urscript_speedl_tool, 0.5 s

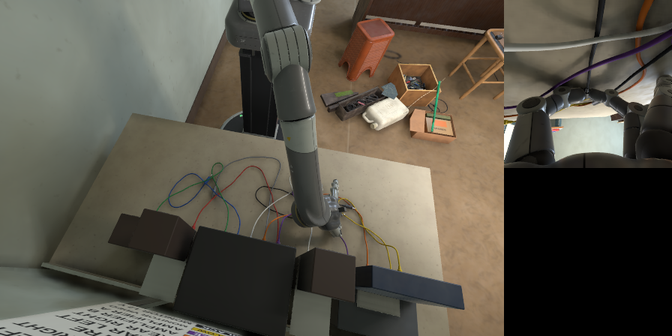R 309 855 218, 54 82 17, -13 -12 98, 5, tips 0 -17 158, 30 119 162, 0 11 161, -30 118 163. Base. Camera 863, 0 90 43, 100 0 0

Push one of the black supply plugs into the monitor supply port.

speedl(in_tool([0.010, 0.006, -0.048, 0.00, 0.41, -0.01]), a=5)
rq_move(255)
set_thumb([0.000, 0.004, -0.002])
set_index([0.000, -0.011, 0.008])
set_middle([0.000, -0.007, -0.004])
set_ring([0.000, -0.020, 0.014])
set_base([0.000, 0.000, 0.000])
